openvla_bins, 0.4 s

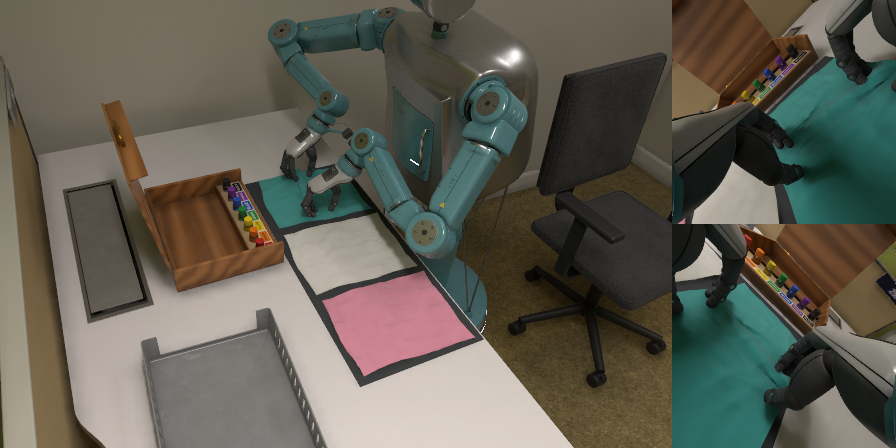R -102 -133 1591, -5 78 62, -87 27 -41, 27, tips 15 17 124, 21 57 125, 4 61 125. L -40 -39 1487, -8 74 67, 93 -18 32, 32, tips 15 -18 124, 21 -59 125, 4 -70 125. Base. Camera 955, 5 -76 -65

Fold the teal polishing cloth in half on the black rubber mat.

128 129 129 128 128 128 48 128 128 128 128 122 127 128 126 128 128 128 128 128 128 128 75 128 128 128 128 134 128 128 128 128 128 128 128
